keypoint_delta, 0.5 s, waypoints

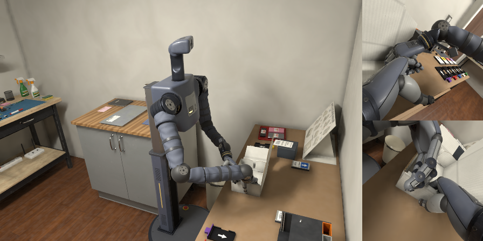R 281 967 1168, -1 100 -3, 43 4 90, 5, tips 15 50 122, 21 69 125, 4 70 124, -13 70 121, -27 73 109. L 179 888 1206, -54 37 -75, -80 5 60, 76, tips 15 -1 125, 21 -92 126, 4 -92 125, -13 -98 121, -14 -91 107. Base. Camera 1789, -3 41 91, 100 7 0

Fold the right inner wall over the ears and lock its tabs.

R500506497498499505494499496t501509496i500492498m500497499r501496498l500500500 L529450552513502496470511522t500488500i500513500m500513500r500518501l486502502 B500500500
